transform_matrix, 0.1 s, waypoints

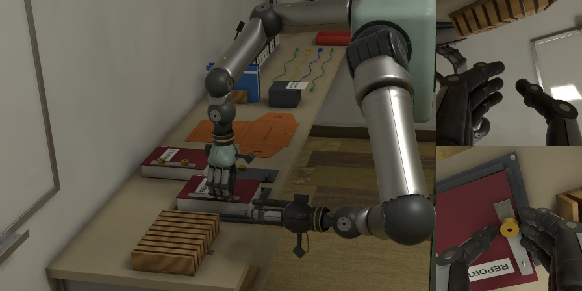R 493 -26 76, 0 1 -100, 24 97 1, 27, tips 0 -23 145, 23 22 146, 0 21 146, -23 21 147. L 357 201 138, 98 -18 -7, 19 91 37, 15, tips 0 18 144, 23 -15 146, 0 -15 146, -23 -15 146. Base. Camera -30 1720 956, 27 -89 -38, -96 -27 -6
right matrix: -0.970 0.244 0.000 0.493 0.244 0.970 0.011 -0.026 0.002 0.011 -1.000 0.076; gripper: 0.027; thumb: 0.000 -0.023 0.145; index: 0.023 0.022 0.146; middle: 0.000 0.021 0.146; ring: -0.023 0.021 0.147
left matrix: 0.005 0.194 0.981 0.357 0.374 0.910 -0.182 0.201 -0.928 0.367 -0.068 0.138; gripper: 0.015; thumb: 0.000 0.018 0.144; index: 0.023 -0.015 0.146; middle: 0.000 -0.015 0.146; ring: -0.023 -0.015 0.146
base: 0.000 0.000 0.000

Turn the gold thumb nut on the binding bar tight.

right matrix: -0.964 -0.265 -0.003 0.494 -0.265 0.964 0.011 -0.025 0.000 0.012 -1.000 0.077; gripper: 0.026; thumb: 0.000 -0.024 0.145; middle: 0.000 0.021 0.147
left matrix: 0.005 0.194 0.981 0.356 0.373 0.910 -0.182 0.200 -0.928 0.367 -0.068 0.138; index: 0.023 -0.016 0.146; ring: -0.023 -0.016 0.146
base: 0.000 0.000 0.001
